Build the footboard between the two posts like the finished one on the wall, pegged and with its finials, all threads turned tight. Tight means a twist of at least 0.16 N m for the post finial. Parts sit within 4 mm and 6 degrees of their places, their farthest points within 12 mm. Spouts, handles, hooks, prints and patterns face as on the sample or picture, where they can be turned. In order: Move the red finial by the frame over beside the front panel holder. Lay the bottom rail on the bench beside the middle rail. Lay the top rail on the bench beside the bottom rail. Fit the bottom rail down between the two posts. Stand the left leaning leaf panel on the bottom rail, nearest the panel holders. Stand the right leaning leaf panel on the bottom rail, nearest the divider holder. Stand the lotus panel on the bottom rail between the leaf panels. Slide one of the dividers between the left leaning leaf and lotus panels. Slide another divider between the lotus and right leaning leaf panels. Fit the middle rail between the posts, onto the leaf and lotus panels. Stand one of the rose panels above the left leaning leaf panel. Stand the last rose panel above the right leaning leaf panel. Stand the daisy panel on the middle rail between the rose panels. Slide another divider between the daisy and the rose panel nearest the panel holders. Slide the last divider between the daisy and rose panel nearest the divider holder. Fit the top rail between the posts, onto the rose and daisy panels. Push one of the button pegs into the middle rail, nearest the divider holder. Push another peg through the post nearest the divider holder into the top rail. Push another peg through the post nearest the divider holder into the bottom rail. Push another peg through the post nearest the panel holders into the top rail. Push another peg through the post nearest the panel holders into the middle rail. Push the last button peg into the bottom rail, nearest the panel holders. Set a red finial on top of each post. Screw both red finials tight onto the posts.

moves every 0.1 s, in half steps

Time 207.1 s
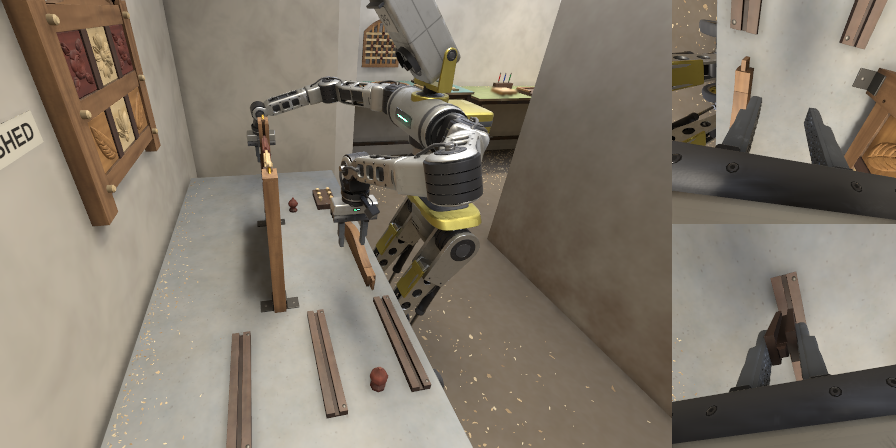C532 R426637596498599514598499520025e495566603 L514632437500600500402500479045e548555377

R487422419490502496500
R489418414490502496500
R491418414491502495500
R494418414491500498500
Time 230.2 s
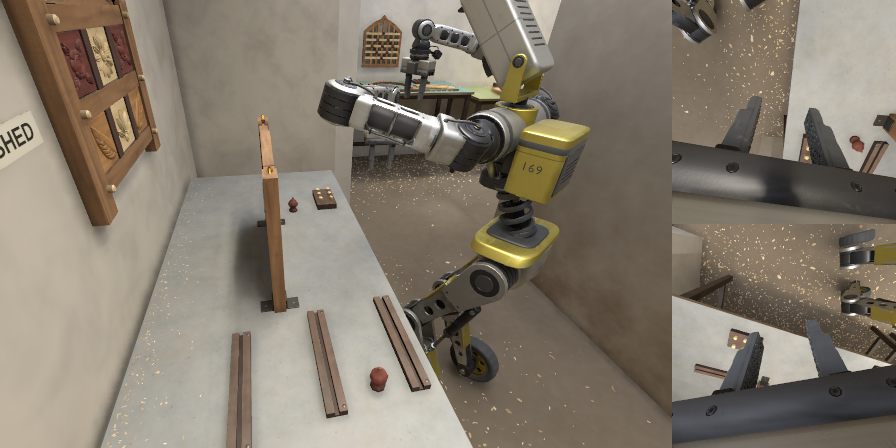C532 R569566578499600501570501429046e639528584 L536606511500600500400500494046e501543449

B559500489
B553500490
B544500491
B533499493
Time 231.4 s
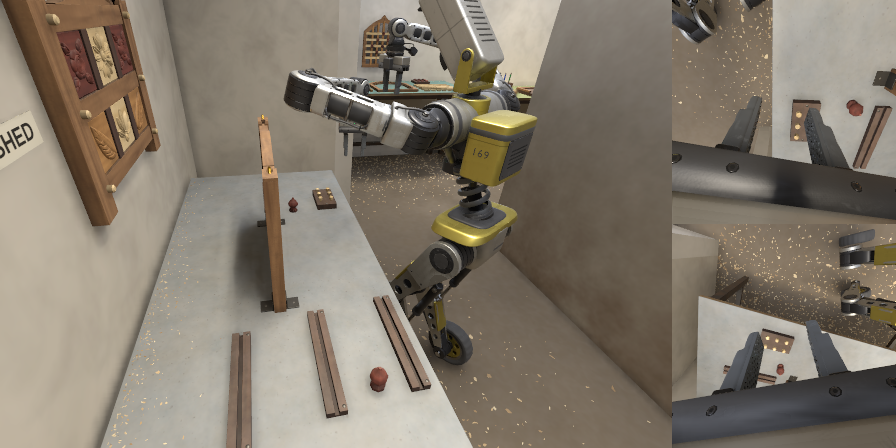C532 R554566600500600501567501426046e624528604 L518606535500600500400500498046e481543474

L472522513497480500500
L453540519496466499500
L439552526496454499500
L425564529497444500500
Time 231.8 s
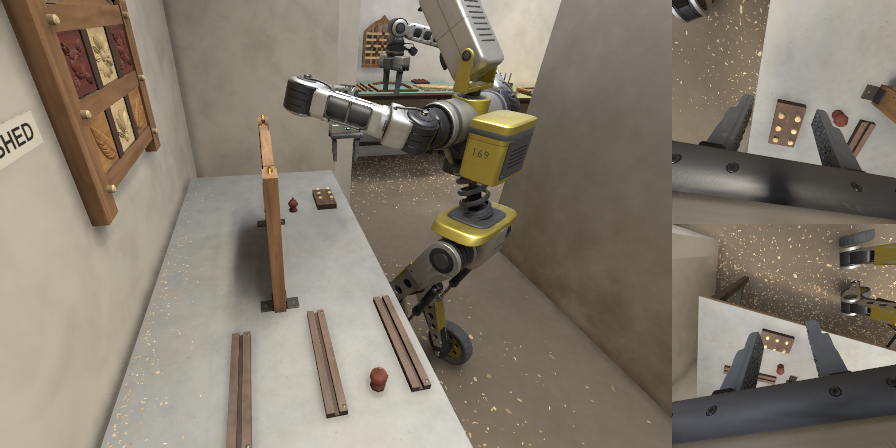C532 R554566600500600501567501426046e624528604 L509614539501600497403501474062e480547475

L417570530499438501500
L414574527500436503500e498528517
L415574526500436503500
L415574526502436504500
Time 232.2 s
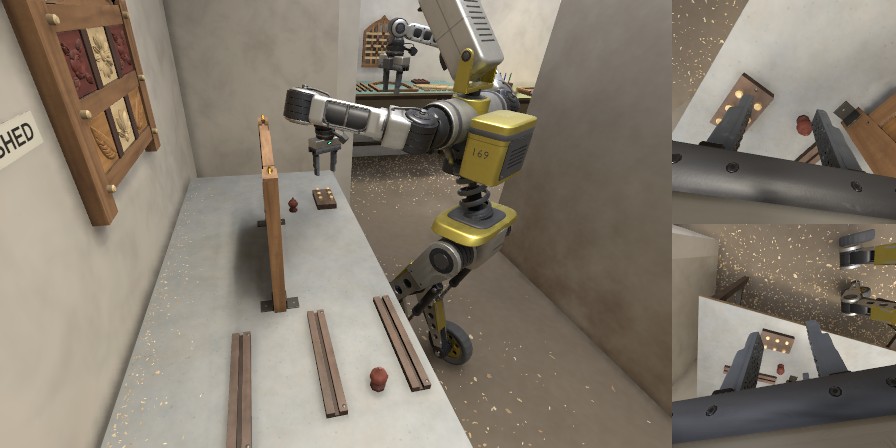C532 R554566600500600501567501426046e624528604 L493628545502600497421499438062e479554479

L415576526502436504500
L415576526503436503500
L415574526503436503500
L420568522503440503500
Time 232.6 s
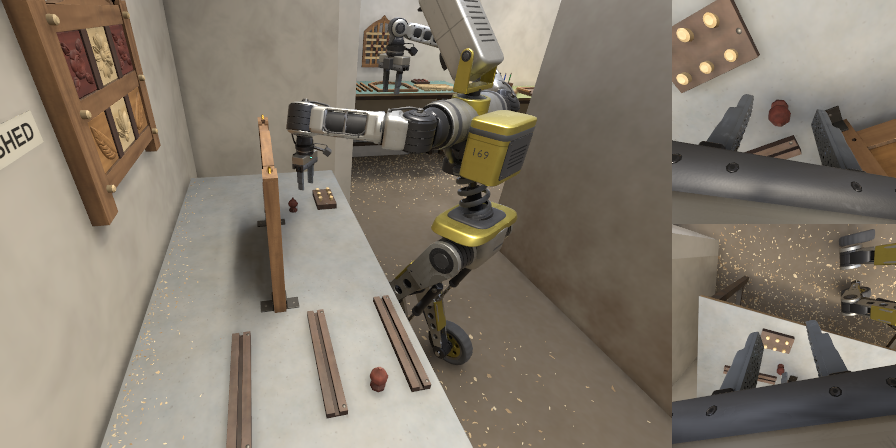C532 R554566600500600501567501426046e624528604 L473646550501600498464498407062e480564485

L433558520503448503500
L450544517503462503500
L468528512503476503500e509518519
L483514507501488501500e506506511
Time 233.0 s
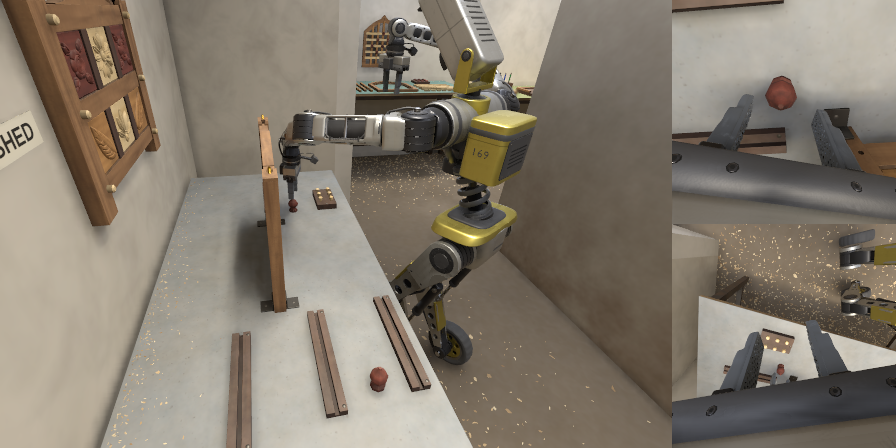C532 R554566600500600501567501426046e624528604 L461656554500600500493500400062e482572491

Le503498506
hold
hold
L501514501
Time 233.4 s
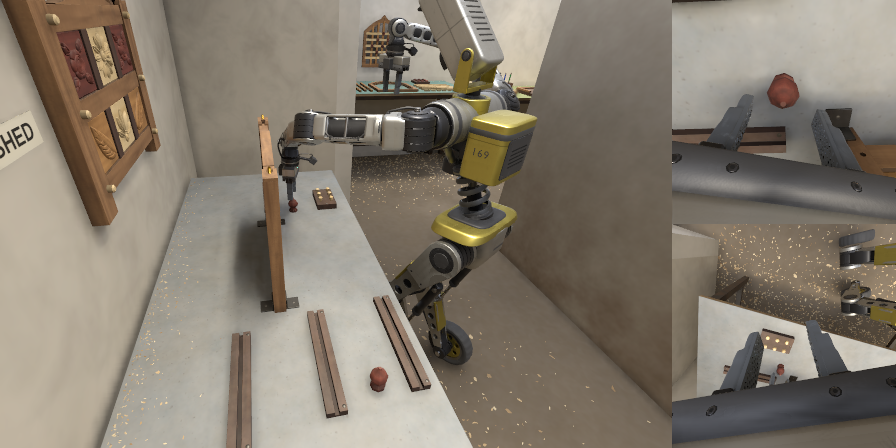C532 R554566600500600501567501426046e624528604 L461656554500600500495500400062e483572492

L501532501
L504552501
L503560503
L501552501
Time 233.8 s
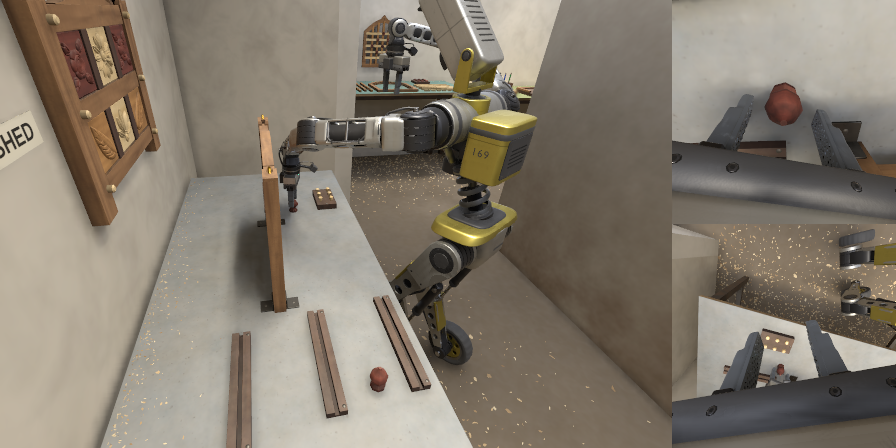C532 R554566600500600501567501426046e624528604 L461666554500600500495500400062e485578495

L500536500
L500518500
L500508500
hold
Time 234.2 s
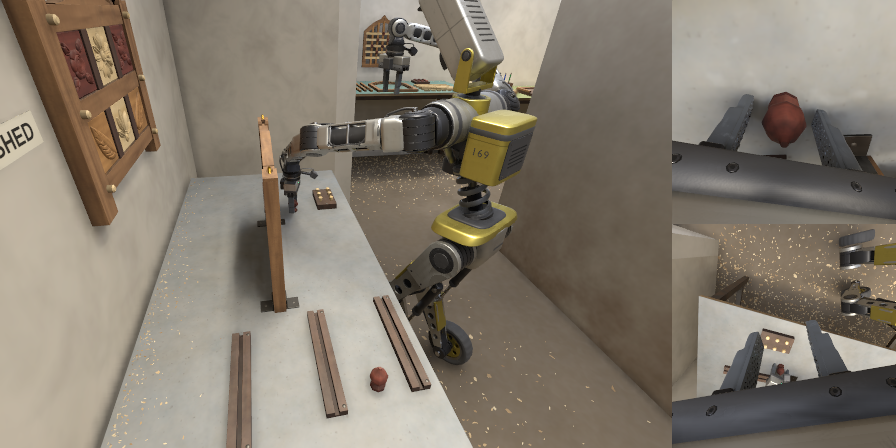C532 R554566600500600501567501426046e624528604 L461671554500600500495500400062e486581496

hold
L500498500500500500460
L500498500500500500460
L500500500500500500460
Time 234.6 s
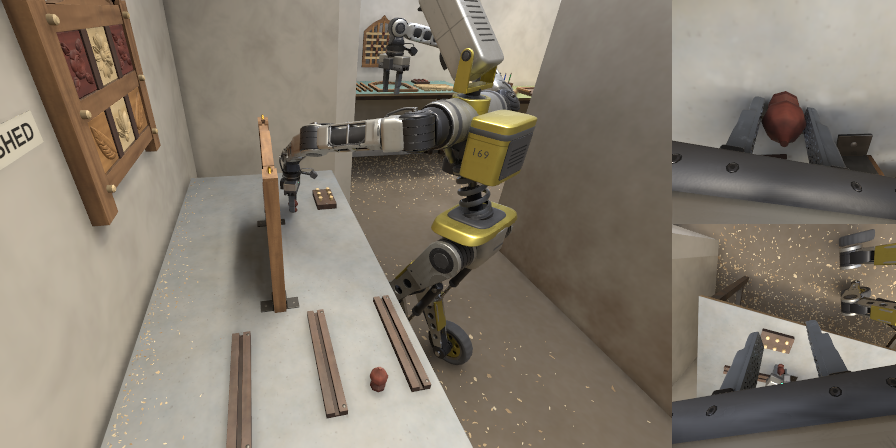C532 R554566600500600501567501426046e624528604 L461671554500600500495500400038e486581496

L500500500500500500490
L500500500500500500490
L500500500500500500490
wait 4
L500482500
L500462500
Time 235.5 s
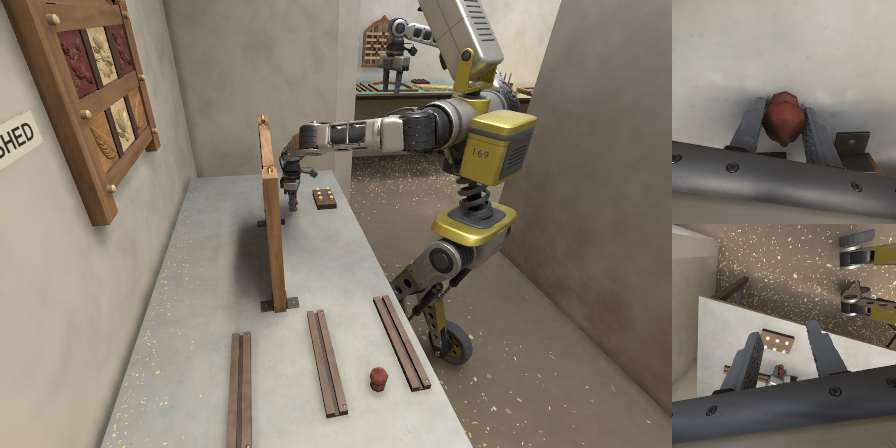C532 R554566601500600501567501426046e624528604 L461669554500600500495500400037e486581496

L500444500
L501442499e486456482
L504452498500508500500
L510466495500516503500
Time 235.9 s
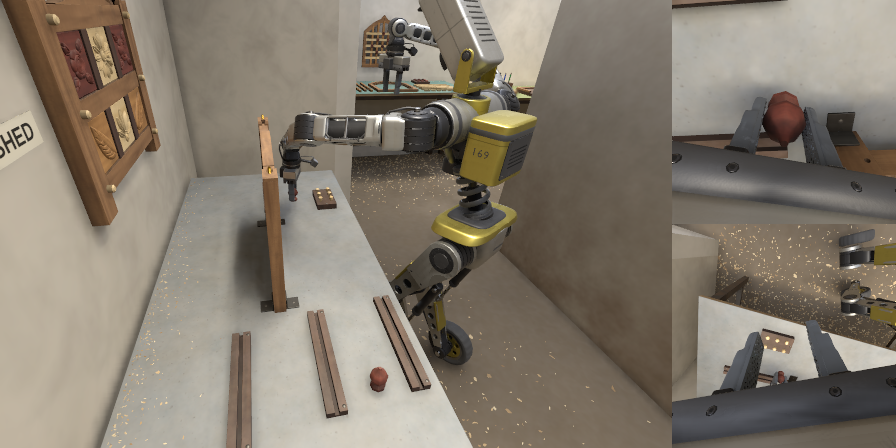C532 R554566600500600501567501426046e624528604 L462658554499600500491500400037e483573492

L518464489497532506500
L525454485496546510500
L530444481494558513500
L533440479491562513500
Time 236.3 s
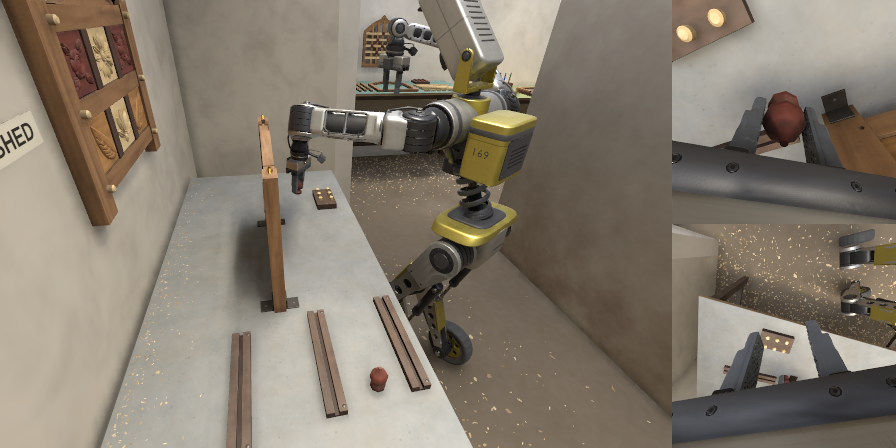C532 R554566600500600501567501426046e624528604 L468648550491600499456495410037e480565486

L534438477489564512500e495452476
L534440477488566511500e498452479
L534446474488566508500e499458477
L531454469486564504500
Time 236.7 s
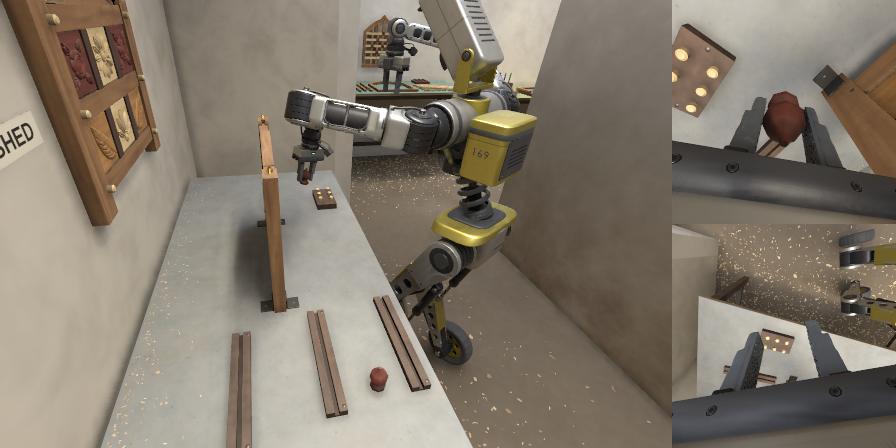C532 R554567601500600501567501426046e624528604 L475635545482598497420484442037e479555481

L529460467487566499500
L529466465487566496500
L529472462488566495500
L526474462490566493500e499484459
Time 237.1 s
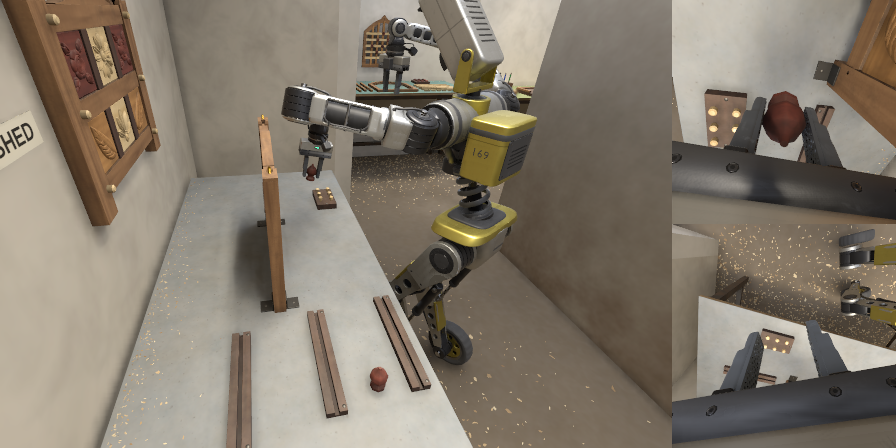C532 R554566600500600501567501426046e624528604 L481628537483599497402483489037e479551472

L523478459490566493500e499488456
L525480458491566492500e501492455
L526484456491566489500
L525486455494566489500
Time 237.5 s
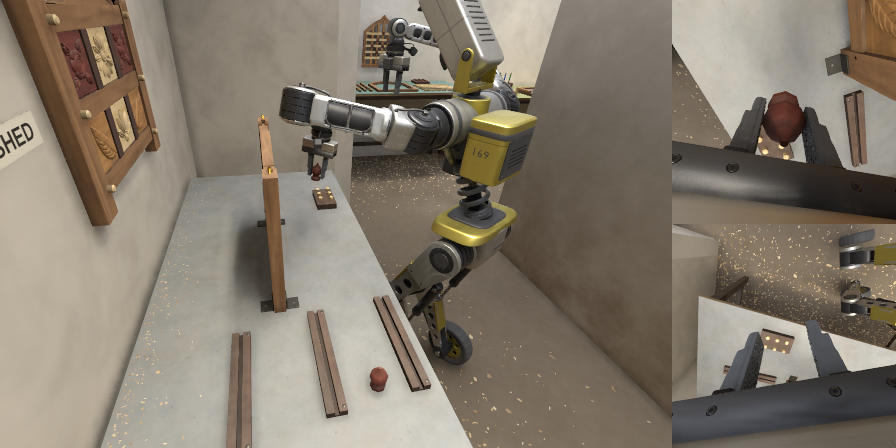C532 R554566600500600501567501426046e624528604 L486624528489599498408490537037e479549462

L523488456495566488500
L522488455497566489500
L520490456497562489500
L518492462498554490500e508508453
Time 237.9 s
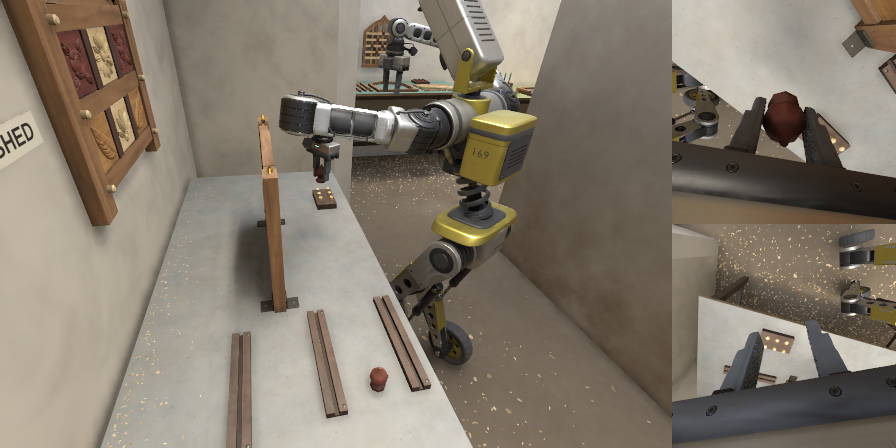C532 R554566600500600501567501426046e624528604 L491622519496600500434498575037e480552450

L514496472500540492500e507504466
L509498481500528494500e506500476
L504498490500514497500
hold
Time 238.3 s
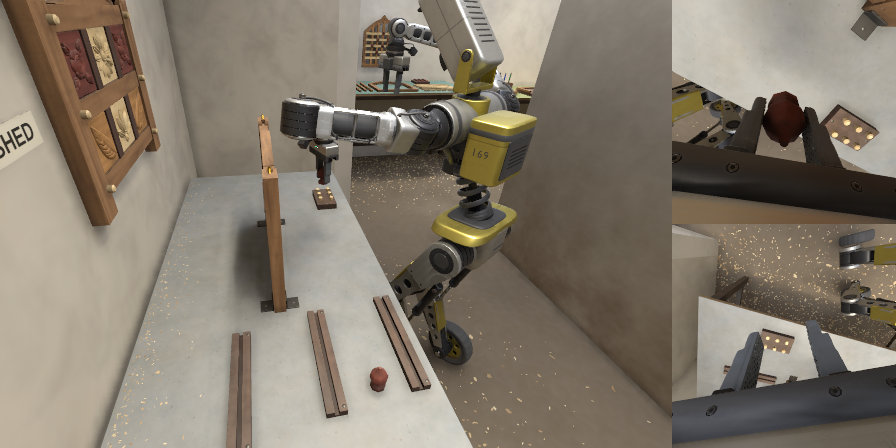C532 R554566601500600501567501426046e624529604 L493621515500600500448500585037e481552445

hold
hold
B499500501
B494500508
B486500521
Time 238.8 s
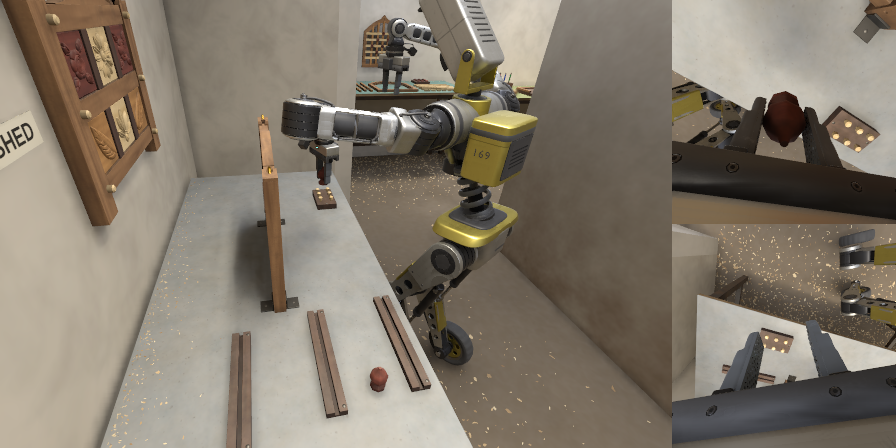C532 R553567599500600501568501427046e624528603 L493621512500600500446500584037e482552444

B476499536
R500498494 L501500496 B468498550
B461498561
B456498568
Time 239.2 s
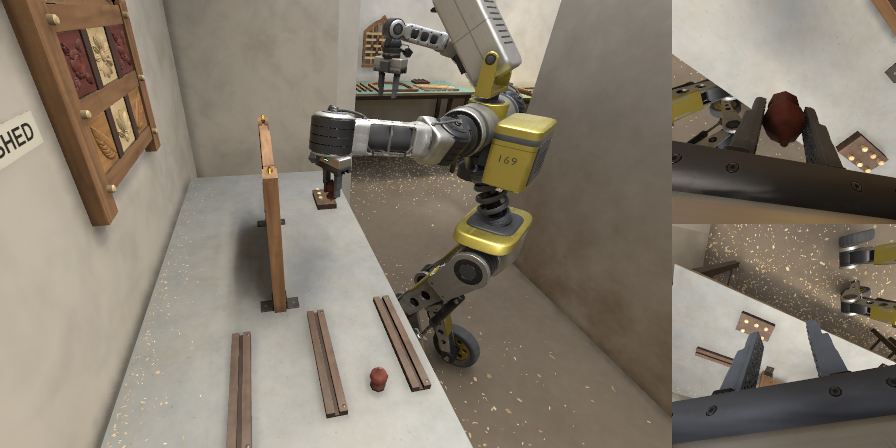C532 R548567579500600500579501439046e617528596 L502621485500600500434500575037e499552418

R499500499 B454497572
L501498499 B454497572
B456497569
B460497562
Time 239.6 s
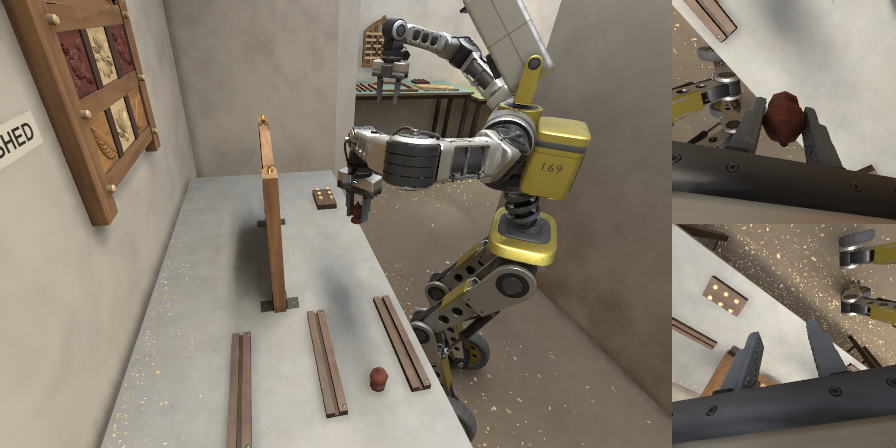C532 R545566552499600501590501457046e609528584 L520621450500600500420500559037e532552385

R501500501 B466498553
B475499540
B484500525
R497502503 L497502503 B494500511
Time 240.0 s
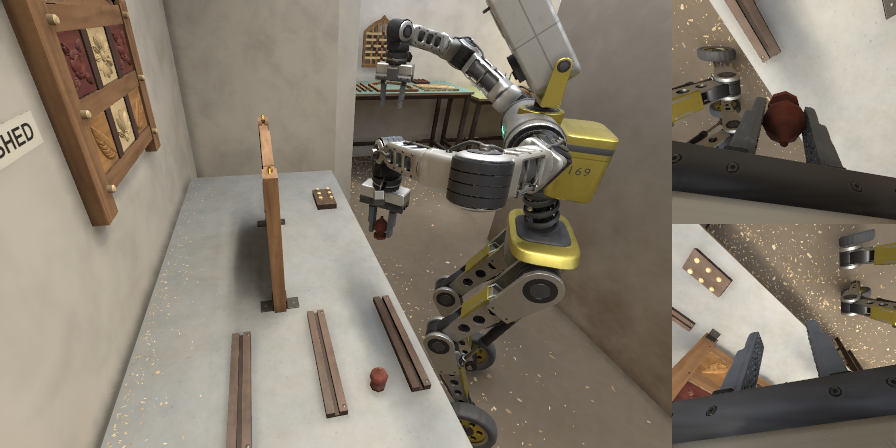C532 R546566540499600501594501466046e606528576 L532621435500600500414500551037e555552368

R499502504 B502500509
L497500503 B509500518
B514500533
B519501547
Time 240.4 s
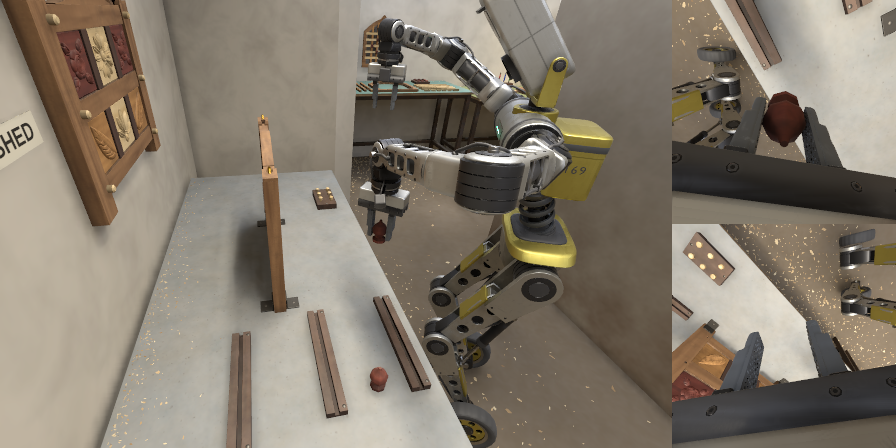C532 R540566536499600500596501471046e598529575 L531621431500600500411500546037e557552365

R499500499 L500502497 B522501559
R497500497 B525502567
L501500499 B528502572
B529502574
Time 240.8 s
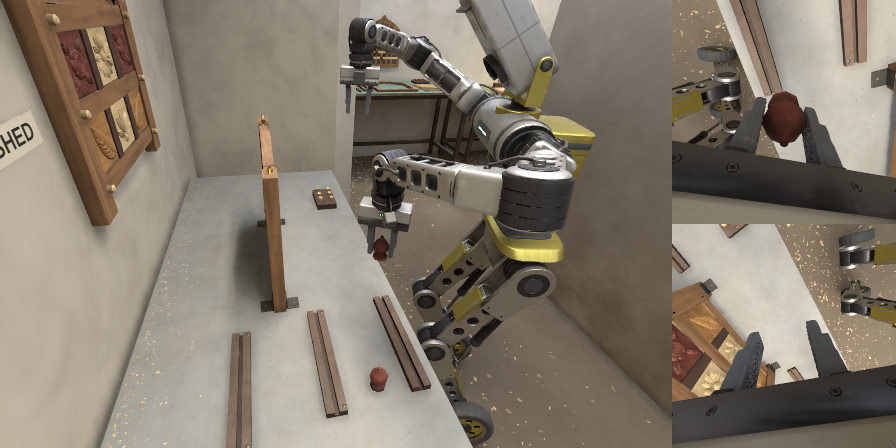C532 R515566515499600500600501493046e568529568 L530621411500600500403500525037e568552354

L500500500 B529502574
B528502572
B526502566
B522501557
